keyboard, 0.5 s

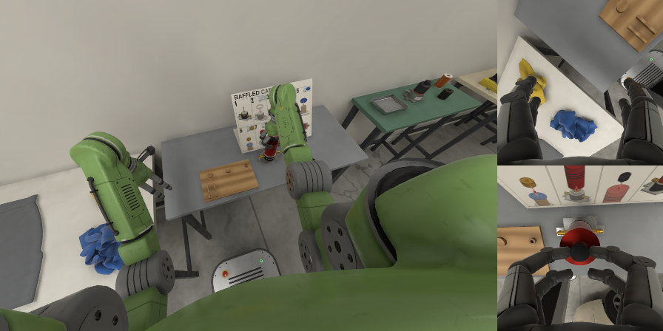R 116 618 512, 0 100 0, 96 0 29, 22, tips 18 -19 131, 18 19 131, -18 19 131, -18 -19 130. L -360 552 289, -10 97 24, 81 22 -54, 126, tips 18 74 147, 18 -74 147, -18 -74 147, -18 74 147. Base. Head -17 57. Camera 748, 0 84 54, 100 0 0

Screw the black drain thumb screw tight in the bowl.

R> q1 x17 thumb 0 5 -3 index 0 -12 -6 middle 0 -12 -6 ring 0 11 -5
